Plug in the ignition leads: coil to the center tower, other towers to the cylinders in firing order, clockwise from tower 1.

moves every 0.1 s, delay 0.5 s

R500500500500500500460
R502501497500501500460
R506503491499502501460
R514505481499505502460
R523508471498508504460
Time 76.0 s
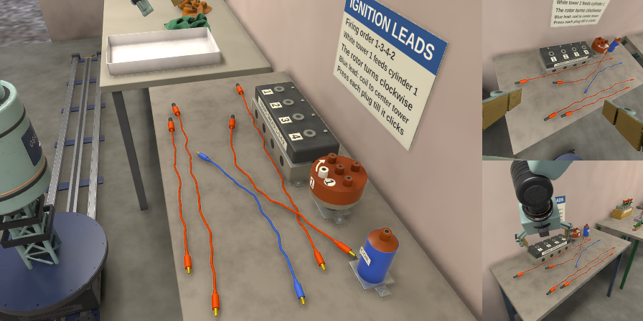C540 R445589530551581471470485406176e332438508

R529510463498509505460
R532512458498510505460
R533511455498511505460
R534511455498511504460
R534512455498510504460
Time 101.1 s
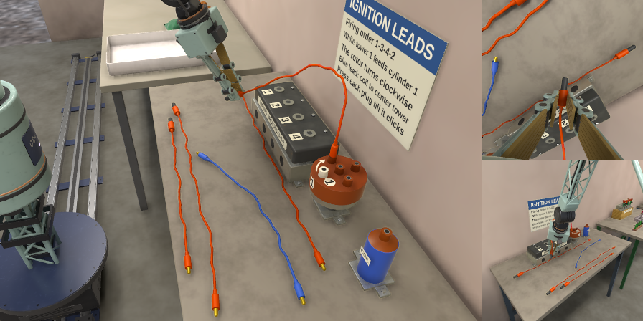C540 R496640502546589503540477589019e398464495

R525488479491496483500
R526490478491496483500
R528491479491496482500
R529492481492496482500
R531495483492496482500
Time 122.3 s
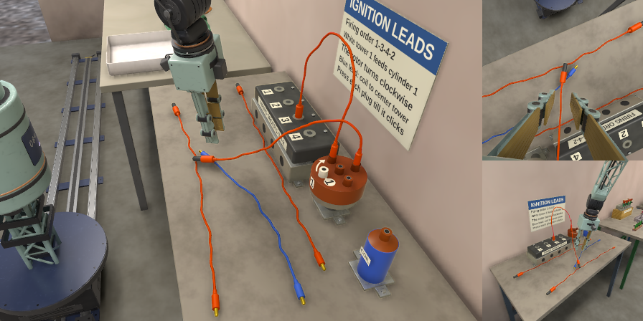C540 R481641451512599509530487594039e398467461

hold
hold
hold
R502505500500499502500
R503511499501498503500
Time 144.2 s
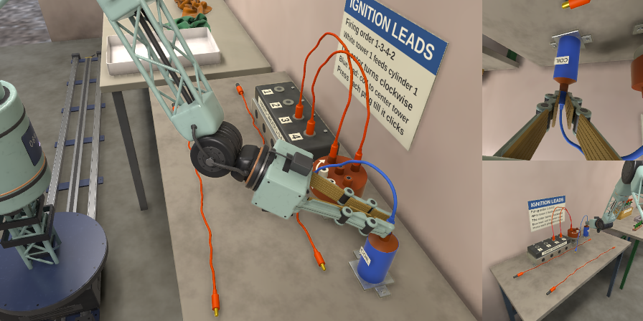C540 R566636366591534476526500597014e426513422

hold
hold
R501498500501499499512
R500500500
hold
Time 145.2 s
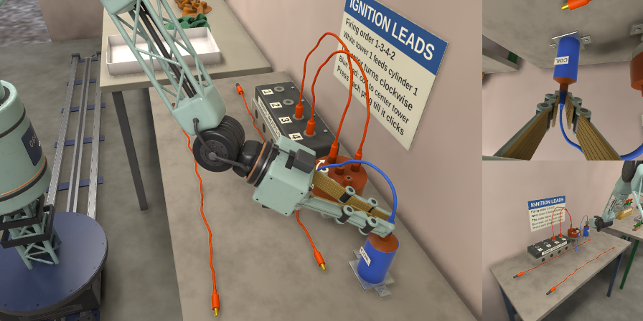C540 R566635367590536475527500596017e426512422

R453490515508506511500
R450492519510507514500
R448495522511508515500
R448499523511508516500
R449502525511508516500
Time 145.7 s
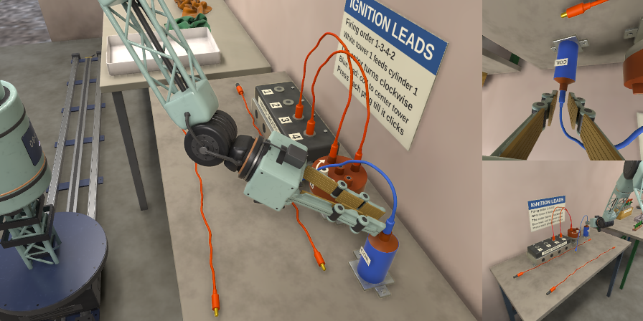C540 R560634368589539474528499596026e423507424

R450504526511508516500
R452507529511509517500
R455508532511508517500
R465509534510506515500
R474509533508505513500
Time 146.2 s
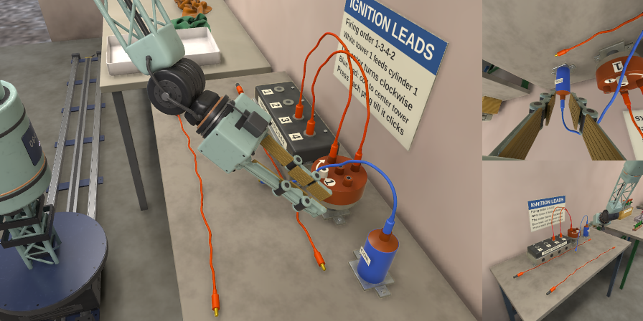C540 R533630378575560472541490591033e408485434

R481510537507504513500
R487510545506504513500
R496511552506504514500
R508513555506503514500
R516513553506503513500
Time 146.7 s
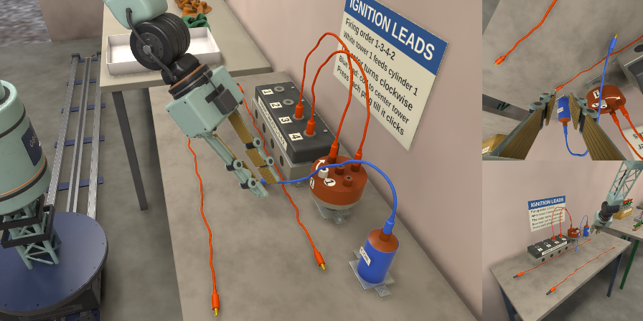C540 R510633393554580476556487582033e398472444

R520518550506504512500
R520524544506504512500
R517532529505505511500
R513535514504505510500
R508529504503503506500
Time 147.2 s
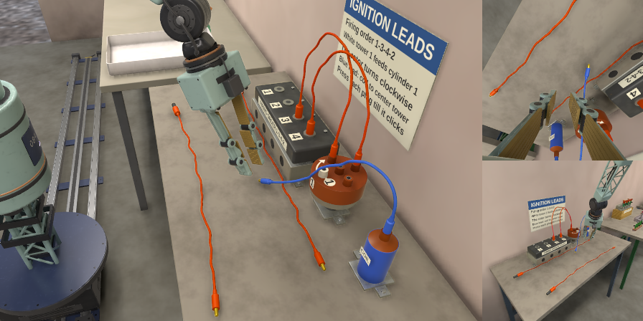C540 R505638417534592482564491576033e402472456

R505518499502501502500
R501507498
hold
hold
hold
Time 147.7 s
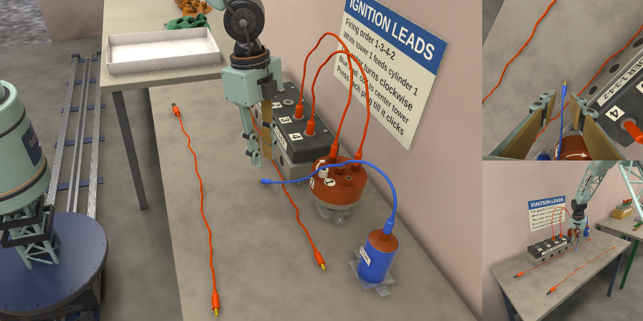C540 R514652436512598487572500570033e421487464

R501505499
R502511498500501499500
R504519496499502499500
R504522496
R504520497499501499500
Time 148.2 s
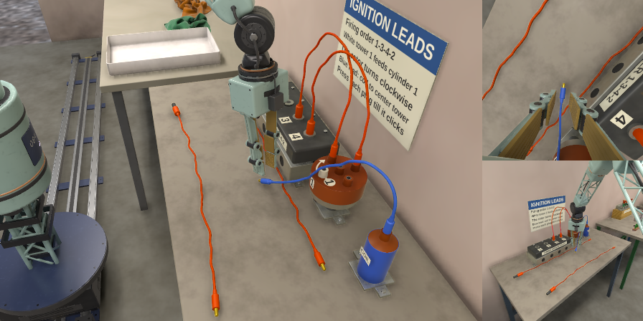C540 R516657436510599489572500569033e424491463

R502514497
R501508498499500498500
R501505499
hold
R501500500500500500500
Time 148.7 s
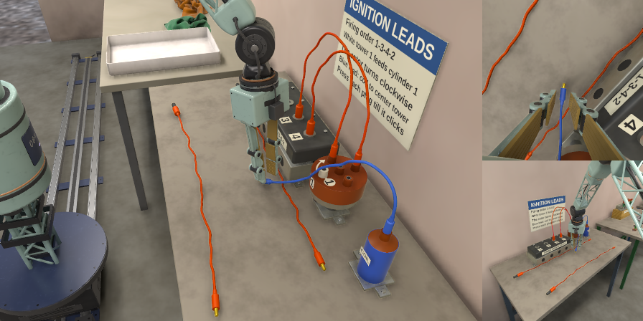C540 R517664434510599488574500568033e428495462

hold
R500499500500500500467
hold
hold
hold
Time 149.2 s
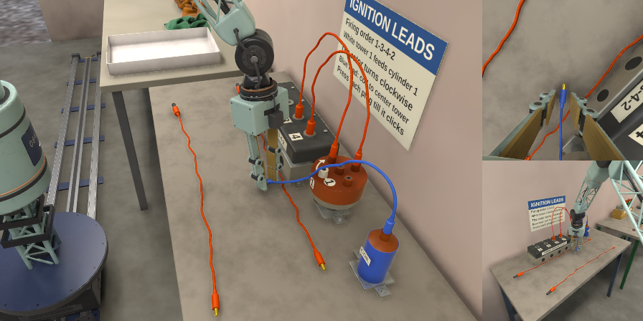C540 R518668433512598487574500567033e430498461

hold
hold
hold
hold
R499494500500499499500
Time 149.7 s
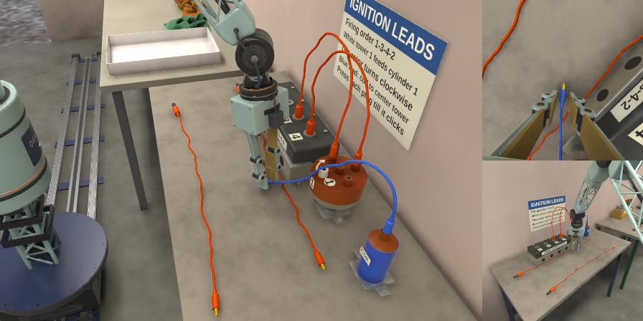C540 R518668433512598487574500567019e430498461

R499487501500498497500
R498477502499494493500
R498472503499490490500
R498467502498487488500
R500468500497487488500
R502470499496488488500
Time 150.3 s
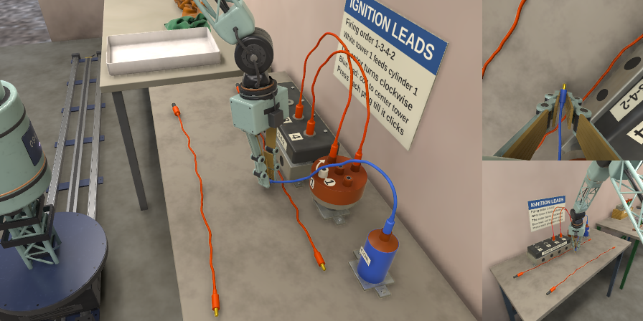C540 R518666433513598487573499568014e429497461

R504471497496490487500
R506473495495491485500
R508476493494491485500
R510476492493491485500
R512475489492491485500
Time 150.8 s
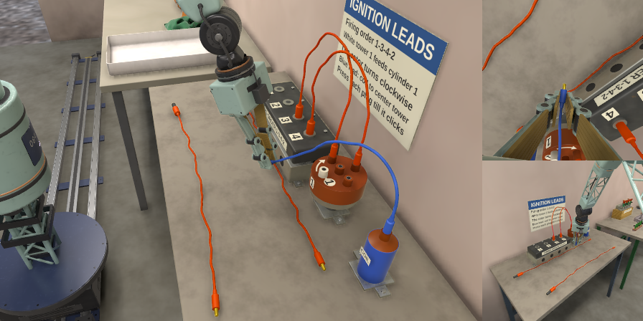C540 R517651434535593487557490581014e416482462

R515476486492491485500
R518477484492491485500
R520479482493491485500
R523481480493491485500
R526485480494490484500
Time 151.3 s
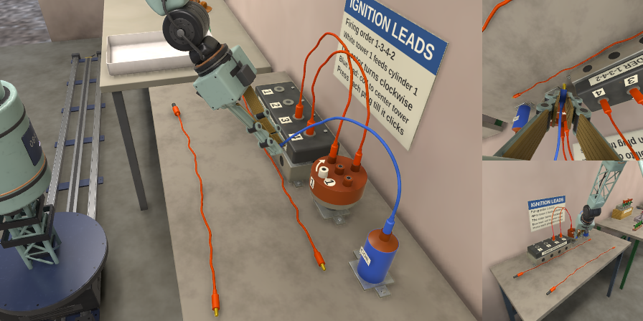C540 R521636431560579486539487591014e406474461

R527488481494490484500
R530492483494490483500
R532497486495491484500
R535506489496493487500
R534513493498495491500
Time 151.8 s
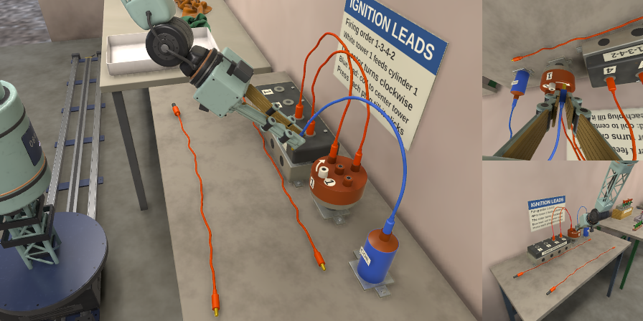C540 R532625421580559488520493598014e405474454

R527514497499497495500
R517510499499499497500
R507505500
hold
R500501501
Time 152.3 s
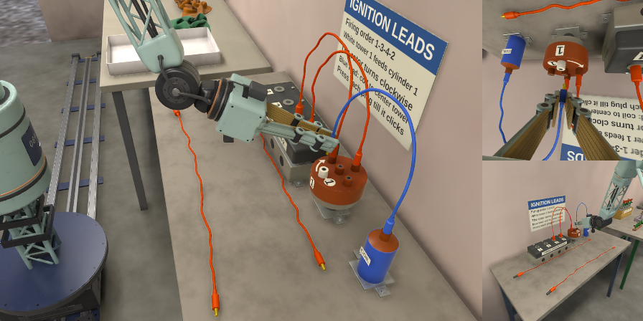C540 R548623414593537498503499600014e414488441

hold
hold
hold
hold
R500504500
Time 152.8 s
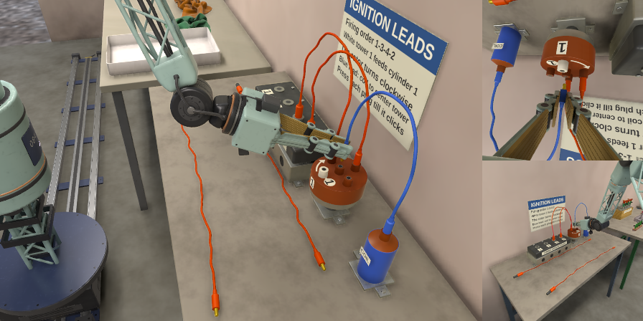C540 R555627413594534499501500600014e421496438

R500508500
R500510500500500499500
R500508500
R500506500
R500505500
R500505500
R500505500
